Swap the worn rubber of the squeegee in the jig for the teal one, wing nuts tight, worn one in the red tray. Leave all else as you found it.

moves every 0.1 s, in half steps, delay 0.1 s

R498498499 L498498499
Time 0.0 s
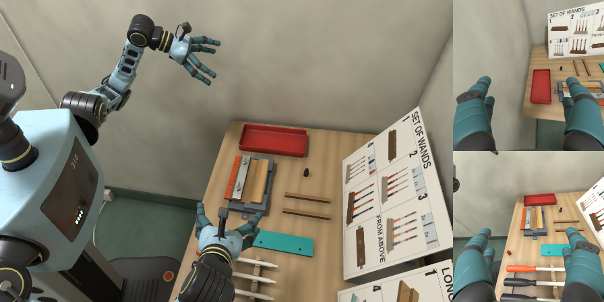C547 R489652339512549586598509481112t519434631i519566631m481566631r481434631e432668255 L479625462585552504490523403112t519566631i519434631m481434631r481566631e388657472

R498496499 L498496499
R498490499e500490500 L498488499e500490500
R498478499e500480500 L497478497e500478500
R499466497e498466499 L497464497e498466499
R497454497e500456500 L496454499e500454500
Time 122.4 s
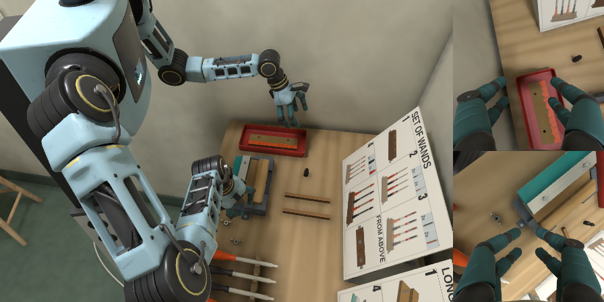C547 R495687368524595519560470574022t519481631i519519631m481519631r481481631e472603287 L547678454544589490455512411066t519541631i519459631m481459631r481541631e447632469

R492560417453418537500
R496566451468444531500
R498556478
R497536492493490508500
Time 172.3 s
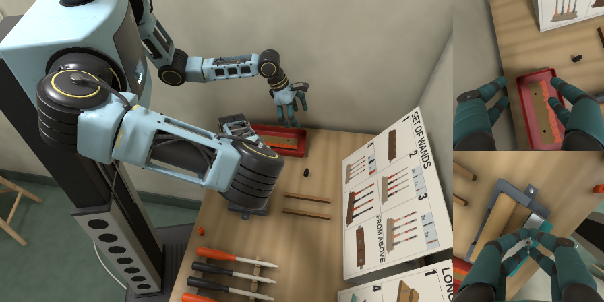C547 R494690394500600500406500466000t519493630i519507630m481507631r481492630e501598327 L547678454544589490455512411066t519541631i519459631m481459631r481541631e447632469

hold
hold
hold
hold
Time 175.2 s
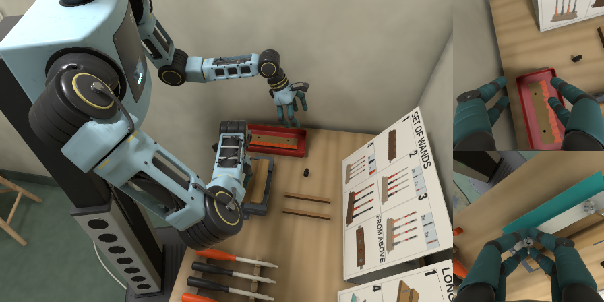C547 R494693394499600500583501555000t519494630i519506630m481507631r481493630e481621321 L547678454544589490455512411066t519541631i519459631m481459631r481541631e447632469

R501500498501654498500
R501500498501654498500
R501500498500654500500
R501500498500654500500e445532513
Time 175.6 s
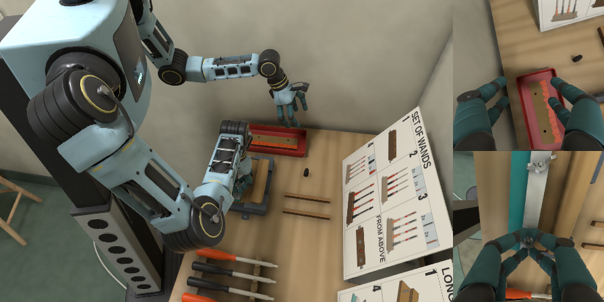C547 R495693394500600500595500469000t519494630i519506630m481507631r481493630e472627322 L547678454544589490455512411066t519541631i519459631m481459631r481541631e447632469

R499500497500650500500
R499500497501624498500
R499500497501590498500t499505498i500494497m500490495r500509496
R496500499499552497500t500502499i500498499m500496498r500503499
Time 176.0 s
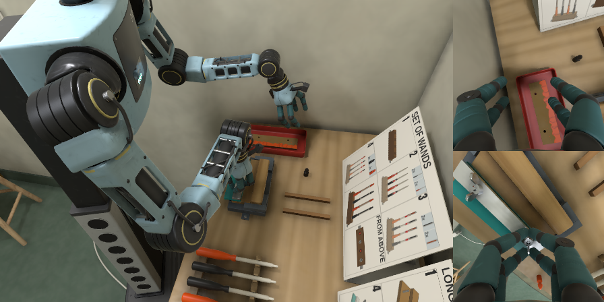C547 R495693394500600500548501412000t519494630i519506630m481507631r481493630e464631324 L547678454544589490455512411066t519541631i519459631m481459631r481541631e447632469

Rt500499500i500501500m500501500r500499500
Rt500497500i500503500m500503500r500497500
R498500499t500496500i500505500m500504500r500495500
Ri500504500
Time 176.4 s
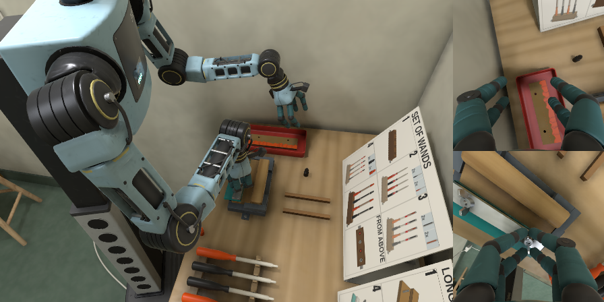C547 R495693394500600500538500408003t519490630i519509630m481510631r481490631e463632325 L547678454544589490455512411066t519541631i519459631m481459631r481541631e447632469

Rr500498500
Rt500498500i500502500m500502500r500498500
R498496499t500498500i500502500m500502500
R498482499e509496495
R498468499500492500500t500503501i500497501m500496501r500504501
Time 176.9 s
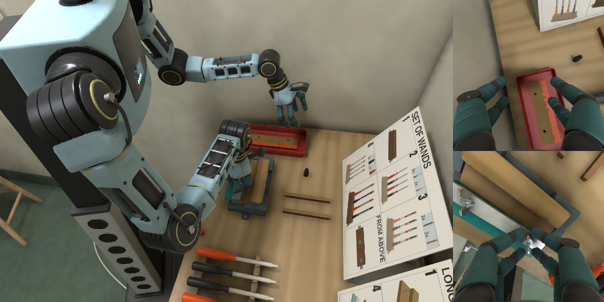C547 R495693394500600500539500408009t519487630i519513630m481513631r481487631e463632325 L547678454544589490455512411066t519541631i519459631m481459631r481541631e447632469

R498470499500452500500m500495501
R498482499500404500500t500504500m500495500r500504500
R498492499500368500500t500505500i500495500m500494500r500506500
R499496497500352500500t500505500i500494500m500495500r500506500e561466481
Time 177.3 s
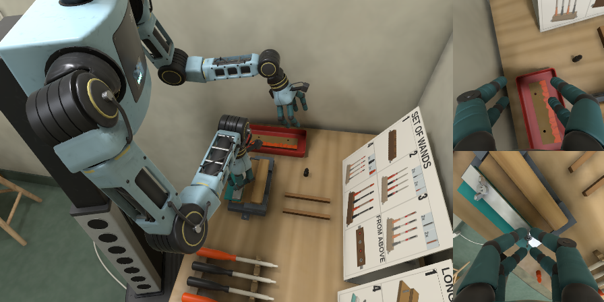C547 R495689394501600500574499432002t519492631i519509631m481508631r481491631e468629322 L547678454544589490455512411066t519541631i519459631m481459631r481541631e447632469

R497498497499348502500t500501500i500498499m500497499r500502499
R497498497499348502500t500504498i500492497m500492496r500507497
R496498499499348502500i500493497m500492497
R496498499499348502500t500507497i500489495m500488495r500511495e552460495
